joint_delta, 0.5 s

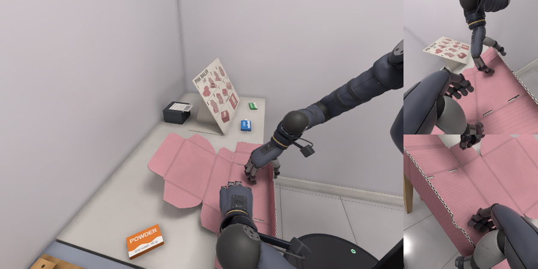R joints 27 28 -54 119 23 -87 39, 417 -55 23, -14 -5 -99, 91 39 -15, 61, tips 16 8 125, 21 83 126, 4 84 126, -13 85 122, -28 87 109. L joints 22 37 -23 98 93 -71 -65, 484 134 81, 10 -37 -92, -7 92 -38, 58, tips 12 -10 123, 21 -82 126, 4 -83 125, -13 -83 122, -28 -85 109. Torso joints 684. Base. Camera 474 461 543, 25 -79 -56, -96 -28 -4

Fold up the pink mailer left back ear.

R499498497487503499497492t500505500i500497500m500497500r500493500l500493500 L472467574382606478181499t502499501i501500501m500500500r500500500l500501500 B500500500
